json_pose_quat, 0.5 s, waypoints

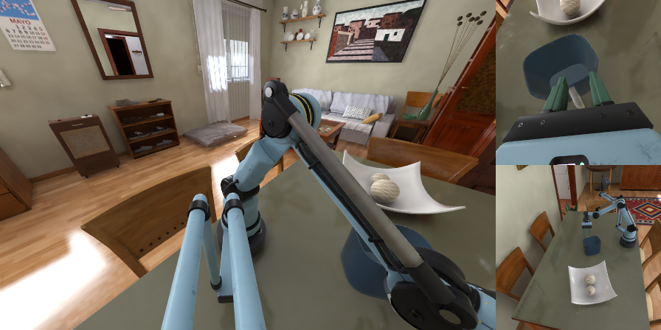R 359 -208 895, 43 66 -61, 84 -55 0, 40. Camera 4 -350 1235, 4 86 -52, 100 -5 0
{"arm": {"position": [0.359, -0.208, 0.895], "rotation": [0.208, -0.791, -0.427, -0.386], "gripper": 0.040}}

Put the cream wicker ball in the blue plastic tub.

{"arm": {"position": [0.455, -0.070, 0.936], "rotation": [0.188, -0.811, -0.379, -0.405], "gripper": 0.094}}
